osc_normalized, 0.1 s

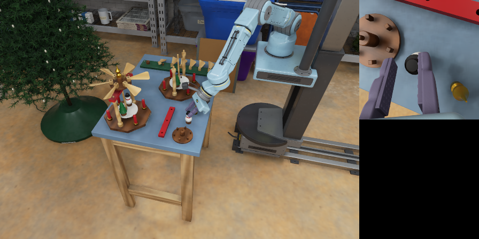R 450 635 832, 57 33 -75, 50 -87 0, 26. Base. Camera 261 1422 1580, 20 -68 -71, -96 -27 -2

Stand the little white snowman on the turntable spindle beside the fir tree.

[0.000, 0.000, 0.000, 0.000, 0.000, 0.000, 0.26, 0.000, 0.000, 0.000]
